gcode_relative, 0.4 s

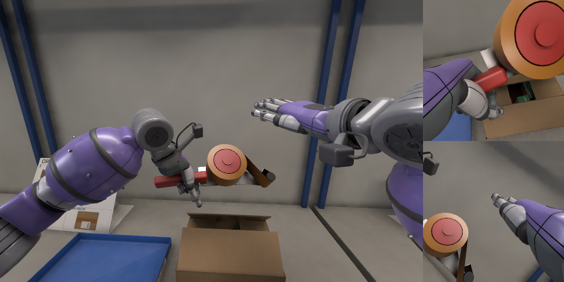R 541 -77 449, 64 18 -74, 66 36 66, 29, tips 55 104 74, 27 143 97, 5 153 102, -17 145 97. L 548 104 289, -16 -41 -90, -93 -25 27, 0, tips 17 -35 125, 20 -37 102, 6 -37 67, -9 -33 63. Base. Head 8 15. Camera 179 14 546, 96 14 -25, 14 -99 0

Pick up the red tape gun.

T1 G91 G1 X0.0 Y0.0 Z0.0 A0.0 B0.0 C0.0 S29.2
M100 (base) -12.3 -57.6 -0.7
